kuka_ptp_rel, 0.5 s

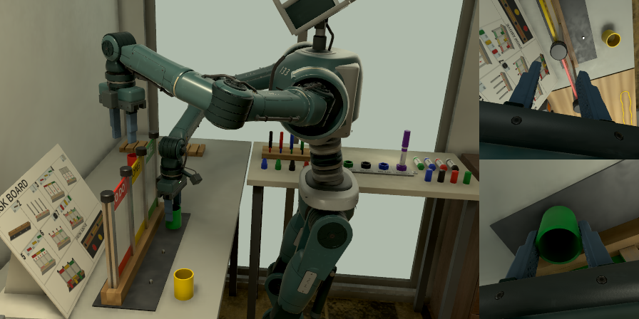R joints 78 -14 -109 59 -92 70 -92, 426 133 56, 0 0 -100, 20 98 0, 47. L joints 108 55 -90 84 -81 105 -92, 493 344 369, 0 0 -100, -84 54 0, 44. Torso joints 480. Base. Camera 136 1433 763, 7 -93 -37, -100 -9 3

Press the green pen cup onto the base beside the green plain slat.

R: PTP_REL {A1 -1.74, A2 -0.88, A3 -0.73, A4 -2.64, A5 -0.43, A6 -0.92, A7 -1.30}
R: GRIP(37.1)
L: PTP_REL {A1 -0.13, A2 -0.16, A3 -0.06, A4 -0.46, A5 -0.06, A6 -0.07, A7 -0.31}
